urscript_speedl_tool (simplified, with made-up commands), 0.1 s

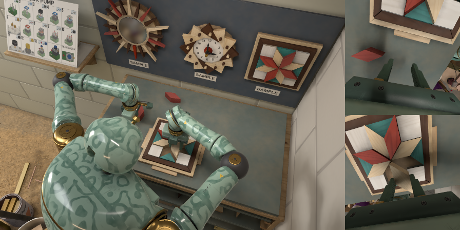R 23 1019 621, 0 100 0, 95 0 -31, 38. L -177 1024 753, 0 100 0, -31 0 -95, 47. Base. Camera 1136, 1 79 61, 100 -1 0

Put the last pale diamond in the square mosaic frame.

right: speedl(in_tool([-0.005, -0.007, 0.001, 0.02, -0.02, 0.02]), a=5)
right: rq_move(191)
left: speedl(in_tool([0.000, 0.000, 0.000, 0.00, 0.00, 0.00]), a=5)
left: rq_move(146)
set_base([0.000, 0.000, 0.00])
